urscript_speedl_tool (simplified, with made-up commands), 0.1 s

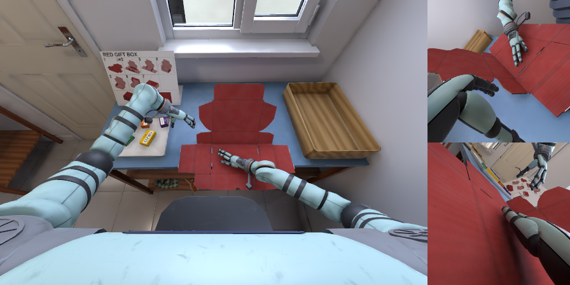R 84 686 269, -25 94 21, -73 -33 60, 24, tips 47 87 63, 22 120 82, 3 129 86. L -146 544 403, 3 100 1, -100 3 1, 81, tips 13 11 103, 17 -89 104, 4 -89 105. Base. Head 0 56. Camera 1410, 0 87 50, 100 0 0

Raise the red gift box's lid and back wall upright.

right: speedl(in_tool([0.000, 0.000, 0.000, 0.00, 0.00, 0.00]), a=5)
right: rq_move(225)
right: set_thumb([0.000, 0.000, 0.000])
right: set_index([0.000, 0.000, 0.000])
right: set_middle([0.000, 0.000, 0.000])
left: speedl(in_tool([0.000, 0.000, 0.000, 0.00, 0.00, 0.00]), a=5)
left: rq_move(0)
left: set_thumb([0.000, 0.000, 0.000])
left: set_index([0.000, 0.000, 0.000])
left: set_middle([0.000, 0.000, 0.000])
set_base([0.000, 0.000, 0.00])
set_head([0.00, 0.00])
